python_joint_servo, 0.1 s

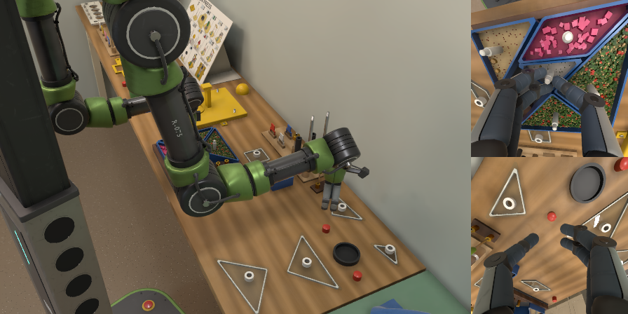R joints 21 5 93 32 -76 122, 517 -335 912, -3 -2 -100, -82 -58 3, 32, tips 0 -25 146, 12 24 147, -12 24 146. L joints -17 -7 98 -31 -85 -104, 412 163 858, -11 -10 -99, 50 85 -14, 2, tips 0 12 145, 12 -13 147, -12 -1 143. Torso joints 758. Base. Camera -276 -827 1774, 53 58 -62, 74 -67 0
right.servo_j([0.370, 0.079, 1.627, 0.555, -1.334, 2.125])
right.gripper.move(0.032)
right.move_thumb(0.000, -0.025, 0.146)
right.move_index(0.012, 0.024, 0.147)
right.move_middle(-0.012, 0.024, 0.146)
left.servo_j([-0.290, -0.123, 1.707, -0.548, -1.487, -1.816])
left.gripper.move(0.002)
left.move_thumb(0.000, 0.012, 0.145)
left.move_index(0.012, -0.013, 0.147)
left.move_middle(-0.012, -0.001, 0.143)
torso.move(0.758)
base.move(0.000, 0.000, 0.000)

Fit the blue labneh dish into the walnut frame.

right.move_middle(-0.012, 0.023, 0.147)
left.servo_j([-0.297, -0.122, 1.762, -0.547, -1.539, -1.839])
left.gripper.move(0.011)
left.move_thumb(0.000, 0.018, 0.145)
left.move_index(0.012, -0.018, 0.147)
left.move_middle(-0.012, -0.010, 0.144)
